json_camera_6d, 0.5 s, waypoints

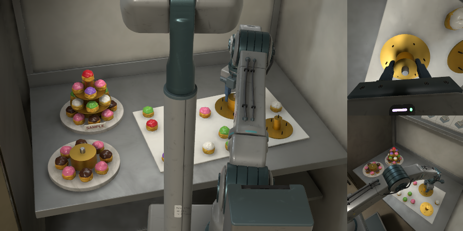R 216 -51 1769, -1 80 60, 76 40 -51, 52. Camera 1068, 1 -79 -61
{"arm": {"position": [0.216, -0.051, 1.769], "rotation": [0.648, -0.454, 0.612, 0.762, 0.398, -0.511], "gripper": 0.052}}

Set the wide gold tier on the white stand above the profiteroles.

{"arm": {"position": [0.204, -0.064, 1.748], "rotation": [0.634, -0.466, 0.617, 0.773, 0.394, -0.497], "gripper": 0.041}}
